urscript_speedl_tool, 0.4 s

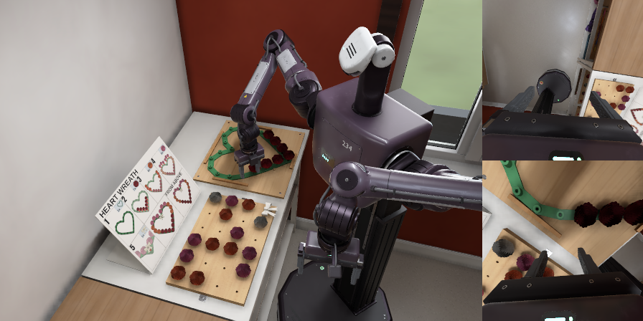R -11 1129 1161, 0 100 0, 89 0 45, 60. L 165 828 509, 0 100 0, -97 0 25, 110. Base. Camera 1213, -3 67 74, 100 4 0

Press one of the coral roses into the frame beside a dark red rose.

speedl(in_tool([-0.175, -0.155, 0.008, 0.00, 0.00, 0.00]), a=5) # right
rq_move(115) # right
speedl(in_tool([0.000, 0.001, 0.000, 0.00, 0.00, 0.00]), a=5) # left
rq_move(0) # left
set_base([0.000, 0.000, 0.000])
